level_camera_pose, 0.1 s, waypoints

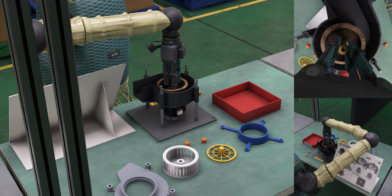R 57 820 1610, 0 100 0, 38 0 92, 21. Base. Camera 987, -2 49 87, 100 4 0
R514705653500600500538500592021 B500500500

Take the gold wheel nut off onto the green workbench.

R514704653500600500493500600011
